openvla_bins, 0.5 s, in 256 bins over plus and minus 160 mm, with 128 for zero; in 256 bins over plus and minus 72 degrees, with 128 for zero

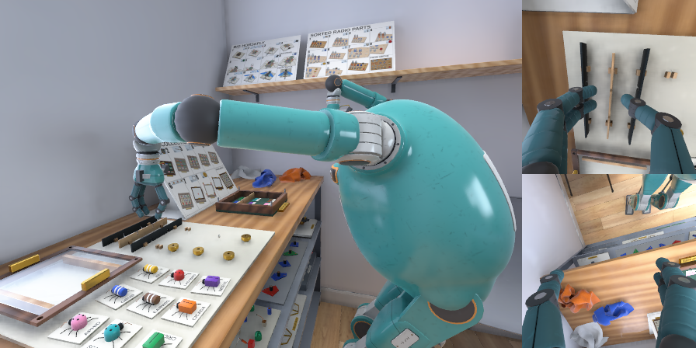R 324 -165 1173, 3 98 17, -52 16 -84, 126, tips 0 -75 146, 12 74 147, -12 74 147. L -323 112 758, -5 97 22, 94 12 -31, 34, tips 0 26 146, 12 -25 147, -12 -25 147. Base. Camera 299, -3 -98 -17

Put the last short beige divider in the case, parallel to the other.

128 128 128 128 128 128 255 128 128 128 128 128 128 128 128 128 122 152 113 127 128 129 30 128 122 128 128 134 128 128 134 128 128 128 128
